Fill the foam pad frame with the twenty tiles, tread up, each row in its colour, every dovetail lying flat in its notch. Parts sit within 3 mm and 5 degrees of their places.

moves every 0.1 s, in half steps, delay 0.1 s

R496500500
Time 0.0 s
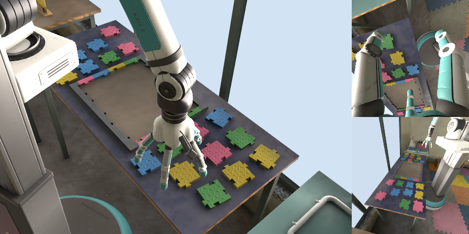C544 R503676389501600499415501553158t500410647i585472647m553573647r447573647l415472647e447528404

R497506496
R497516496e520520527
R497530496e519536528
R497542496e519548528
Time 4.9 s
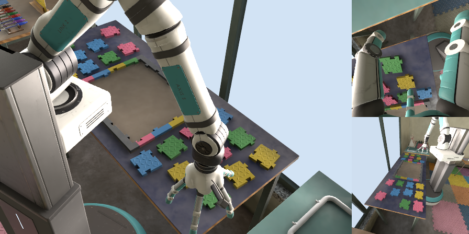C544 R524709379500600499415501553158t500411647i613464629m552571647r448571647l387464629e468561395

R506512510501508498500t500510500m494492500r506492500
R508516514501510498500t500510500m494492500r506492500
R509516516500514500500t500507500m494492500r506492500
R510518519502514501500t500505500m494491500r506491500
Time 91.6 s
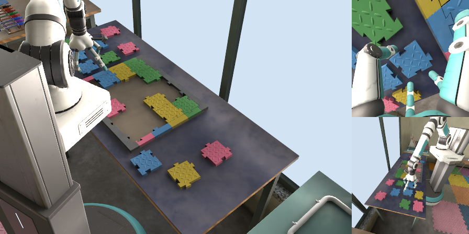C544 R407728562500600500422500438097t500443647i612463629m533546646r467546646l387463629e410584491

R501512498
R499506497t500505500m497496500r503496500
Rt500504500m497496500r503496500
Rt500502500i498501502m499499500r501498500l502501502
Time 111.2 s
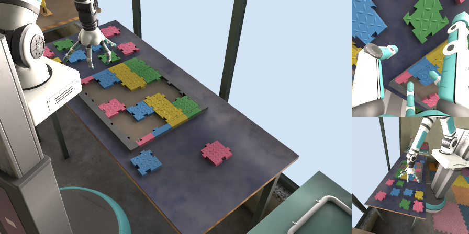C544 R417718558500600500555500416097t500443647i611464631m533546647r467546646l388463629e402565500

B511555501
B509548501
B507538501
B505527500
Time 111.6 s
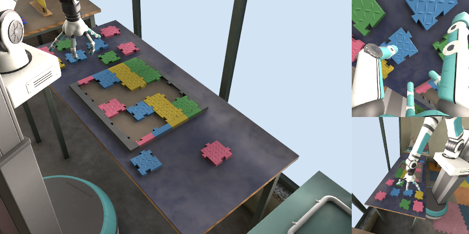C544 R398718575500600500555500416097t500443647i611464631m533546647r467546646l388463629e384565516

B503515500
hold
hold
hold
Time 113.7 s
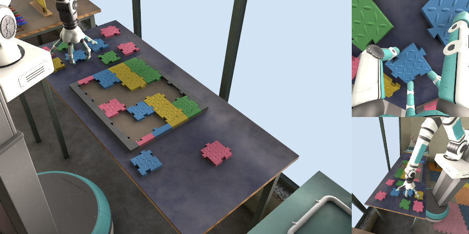C544 R393731580500600500554500416088t500448647i611464631m531542647r470542646l388463629e380574529

Rt500503500i499500501m499498500r501498500l504501503
Rl504501504
R499490497i501500499l504501503
R499478497m498498500r501498500
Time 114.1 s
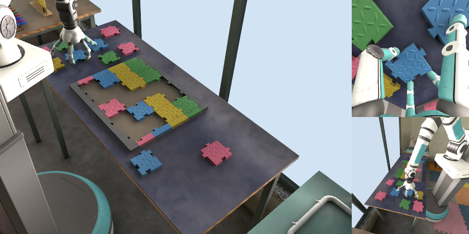C544 R393731580500600500554500416086t500449647i608465633m530542647r470541646l391465632e380574529

R503464495r502498500
R509456489500496500500t500503500i498501501l501500501
R524456472500484500500
R542462452500470500500i497501502
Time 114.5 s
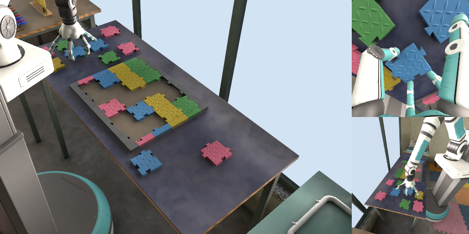C544 R394724579500600500555500417085t500450647i608465633m530541647r470541647l394465635e380569525

R566478429500454500500
R583492411500442500500
R591498402500436500500
R593498401501434498500t500503499m498497499r501497499
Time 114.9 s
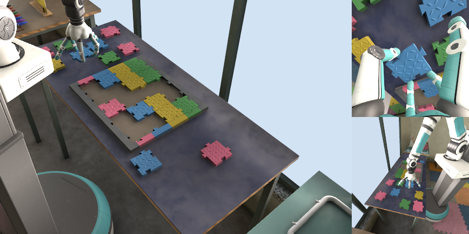C544 R407719566499600500578501438084t500450647i606466635m529541647r471541647l395465636e386563516

R593500398501434498500
R594500396498434499500
R595502397498432499500
R597504398500432500500
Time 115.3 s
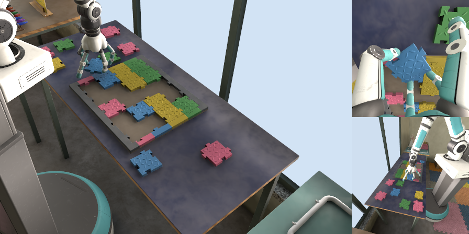C544 R426719544500600500598501482083t500451647i606466635m529540646r471540646l395465636e398560505

R595508397500432500500
R595512397498434499500
R591516402498436499500
R583520411500442500500
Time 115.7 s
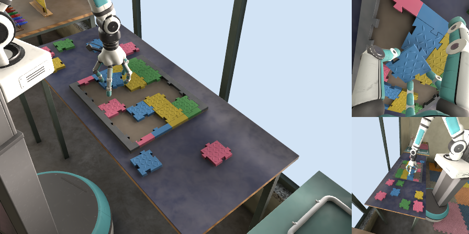C544 R447720523499600500595500531082t500451646i606466635m529540646r471539646l395465636e411561494

R564522430500456500500
R544520453501470498500
R522516476501482498500
R509510489500492500500
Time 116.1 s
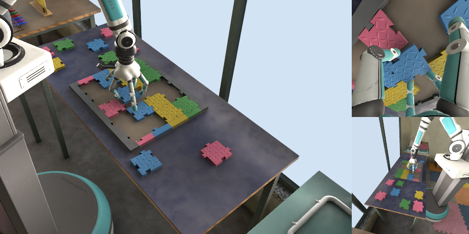C544 R461724508499600500580500561082t500451646i606466635m529540646r471539646l395465636e421565486

R500508496
R499508497
R499506497
R499504497m500499501r502499501
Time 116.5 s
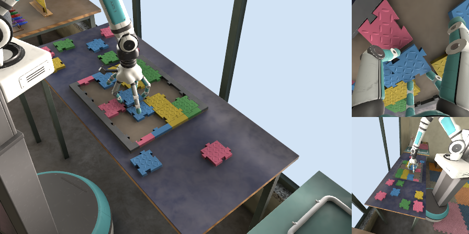C544 R462726507499600500577500563082t500451646i606466635m528540646r471539646l395465636e423567486

hold
hold
Rm499498500
hold
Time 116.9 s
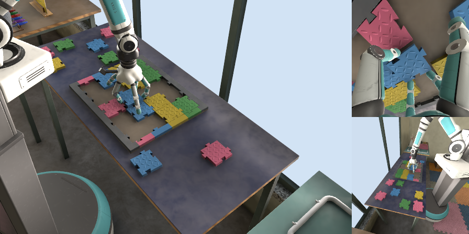C544 R462726507500600500577500563082t500452646i606466635m529540647r472540647l395465636e423567486

hold
R495500497501500498500i501500500l499500499
R492500498502500496500i501499499m499499499r500498499l498500499
R493502496i502499499l498500498
R494504494503500499500t500501500i502499498l498499498
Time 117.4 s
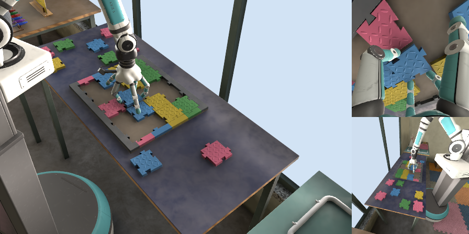C544 R461726507501600500577499563081t500452646i606465635m529539647r471539647l393465634e422567486

R497506496503500499500t500502500l498499498
R499506497i501500499r501498500
Rt500503500
R499504497i503499497l497499498
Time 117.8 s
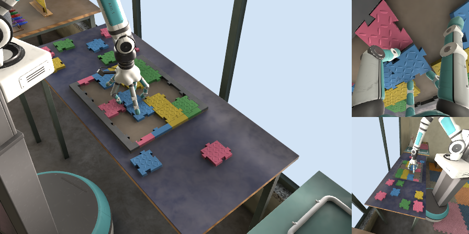C544 R461727507502600501577498563081t500452646i606466635m528539646r471539646l393465635e423567486

hold
Rt500502500r501499500
Rt500501500i504499497m500499500
Ri505498496
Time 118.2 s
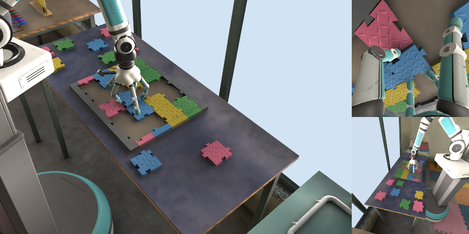C544 R461727507502600501577498563081t500452647i605466636m528539646r471539646l391464633e423567486

Rr501499500
Ri503499497
Ri502499498
Rr500499500l499500499
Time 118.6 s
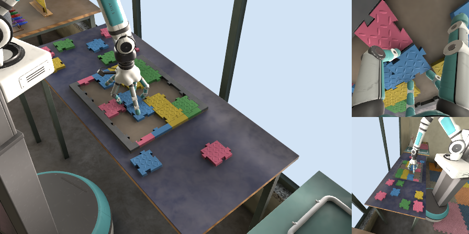C544 R461727507502600501577498563080t500452647i609464633m528539646r472540647l391464633e423567486

Ri500500499
R497500496t500501500i499500501r500499500l499500500
Rt500499500m500501500r500501500
Rm501501500l501500501
Rt500499500r499501500
Rt500498500m501502500r499501500
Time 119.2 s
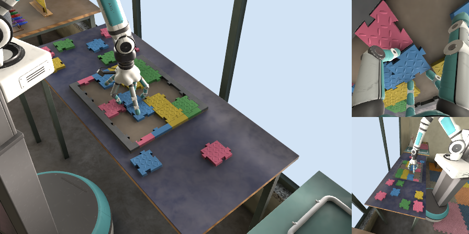C544 R461727507502600501577498563082t500451647i610464632m528539646r471540647l391464633e423567486

R499500497t500497500m502503500r498503500
R499494497t500493500i501500499m504505500r496505500l499500499
R498486499t500495500i502500498l497499498
R499476502i503500497r498502500l497499497
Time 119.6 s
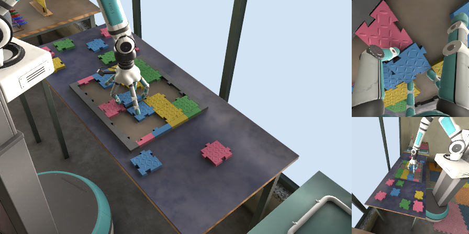C544 R461727507502600501577498563089t500447647i609464632m531542646r469543647l391464633e422567486

R501470510503498499500i504499496m501502500
R508470532504494497500i503499498l497499497
R514476558506490497500
R522488585507484495500i504499496
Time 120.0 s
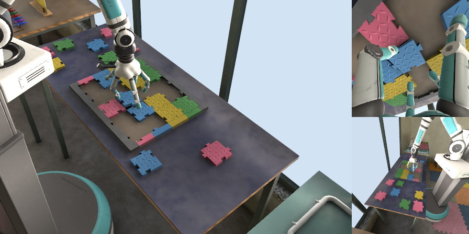C544 R461721509503600502577497564095t500444647i609465633m533545646r467545647l389464630e418563486

R526500601507482495500i503499497
R526508606508482493500
R526512599510484494500
R519514577509486496500
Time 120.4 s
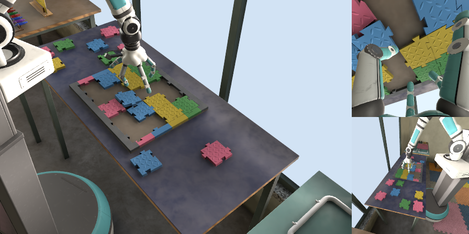C544 R467720532507600507567490573095t500444647i612464629m533545646r467545647l387463629e417566494

R513514551506490497500
R506512526
R502510508504498497500
R501512498
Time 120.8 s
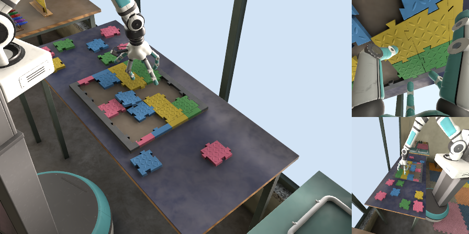C544 R471722545509599511562486577095t500444647i613464629m533545646r467545647l387463629e418570500

R499514497
R499514497
R499512497
hold
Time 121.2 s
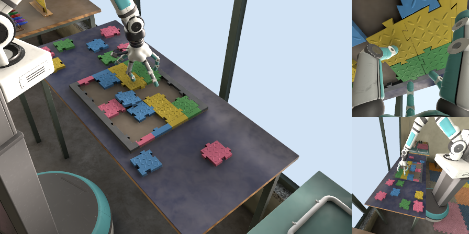C544 R471725545510599512561485577095t500444647i613464629m533545646r467545647l387463629e419572501

R499504497500498500500
R499502497502496501500t500499500
R499502497
hold
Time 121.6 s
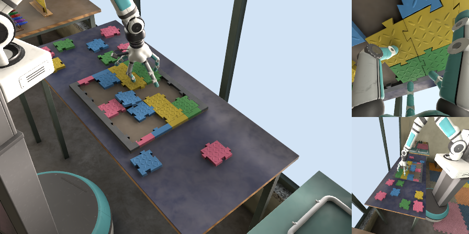C544 R471726545509599511560486578095t500445647i613464629m533545646r467545647l387463629e420573502

hold
R499498497
R499492497
R499482497
R499474497
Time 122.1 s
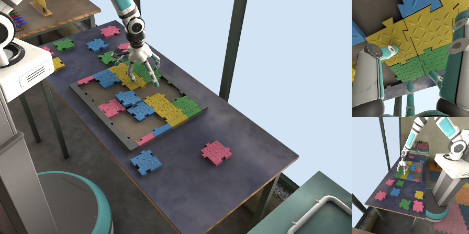C544 R471725545509599512560485578096t500444647i613464629m533545646r467545647l387463629e420572501

R499474497
R497480496
R497490496
R499496497
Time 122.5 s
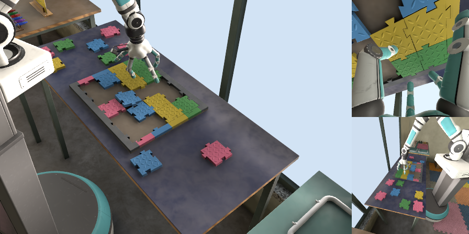C544 R471720545509599512560485578096t500444647i613464629m533545646r467545647l387463629e417569499

hold
hold
R495500504500500500500t500498500m501502500r499502500
R490500515500502500500t500495500m503504500r497504500
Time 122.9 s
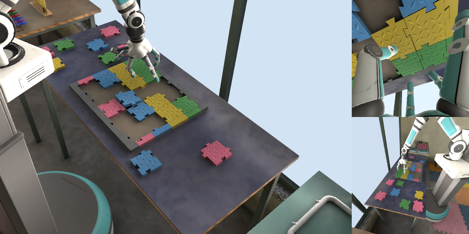C544 R471719545509599512560485578096t500444647i613464629m533545646r467545647l387463629e417568499

R476500539499504502500t500495500m504505500r496505500
R462500568500508504500t500496500
R450498596500512504500
R441498611498514504500
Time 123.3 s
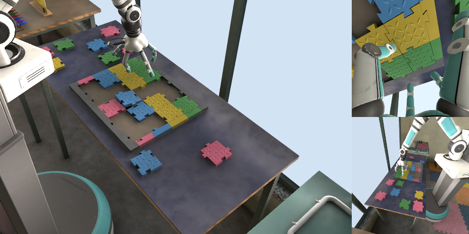C544 R466719557508599511564487575107t500439647i613464629m536550646r464550647l387463629e414569504

R437498618497516505500
R436498620497516505500
R436498620497516505500
R436498620499516506500
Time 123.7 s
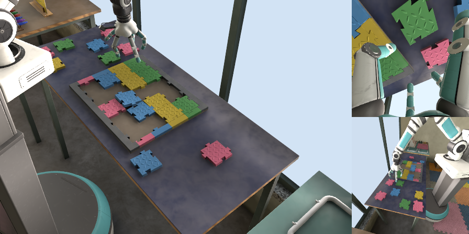C544 R452719583506600507573491568108t500438647i613464629m537550646r464550647l387463629e407574517

R437498618497516505500
R433506609495516504500
R429516600494516506500
R429526591492516507500
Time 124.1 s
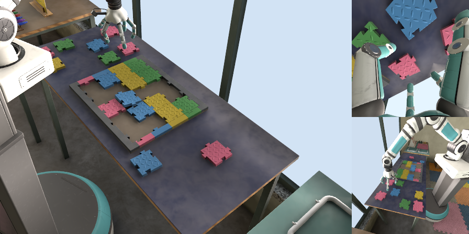C544 R438720609503600502581496559108t500438647i613464629m537550646r464550647l387463629e400583529

R435536565490514506500
R440548535487512507500
R443558508484510507500
R446570482482508508500
